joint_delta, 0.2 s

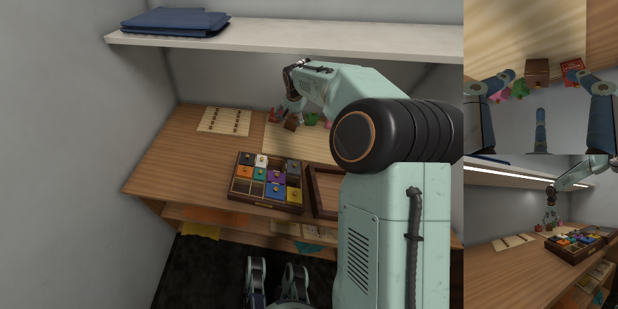R joints -10 31 65 -24 51 -10, 689 44 119, 42 -21 -88, 80 54 25, 93, tips 0 -54 146, 47 27 147, -47 27 146. Torso joints 117. Base. Camera 65 222 560, 62 10 -78, 16 -99 0

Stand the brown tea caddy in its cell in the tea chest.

R517532456475476488501t500500500i501500500m500500500 B500500500
